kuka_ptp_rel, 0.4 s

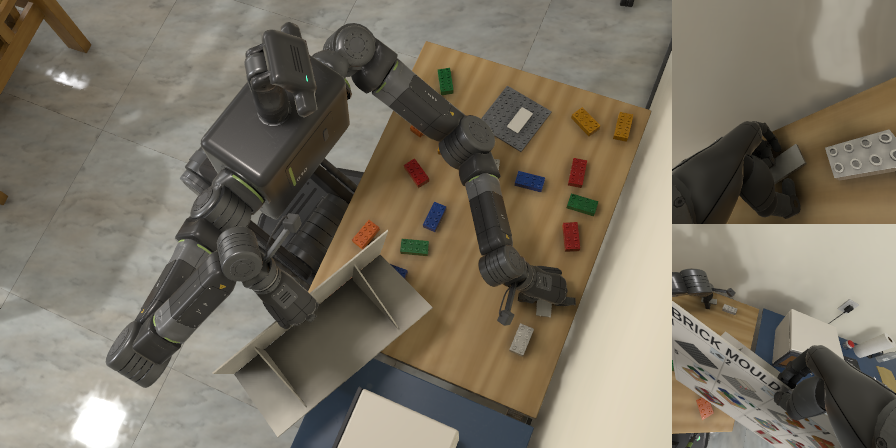R joints 138 73 -79 130 108 -107 71, 304 -275 341, -14 9 -99, 97 -17 -15, 0, tips 14 38 124, 22 50 124, 6 49 124, -10 43 56, -22 41 51. L joints 65 5 -57 64 14 -88 72, 649 65 -4, 0 0 -100, -88 -47 0, 27, tips 16 -18 106, 16 -75 107, 7 -44 75, -10 -40 66, -21 -39 60. Torso joints 220. Base. Camera 752 -407 1801, -31 19 -93, 79 59 -15

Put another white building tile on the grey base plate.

R: PTP_REL {A1 0.04, A2 0.02, A3 0.03, A4 0.02, A5 0.05, A6 -0.03, A7 0.01}
L: PTP_REL {A1 0.09, A2 0.05, A3 0.08, A4 0.30, A5 0.04, A6 -0.31, A7 -0.04}
L: GRIP(21.2)
L: SET_thumb({thumb_x 0.0, thumb_y -4.3, thumb_z -0.1})
L: SET_index({index_x 0.3, index_y 3.9, index_z 0.5})
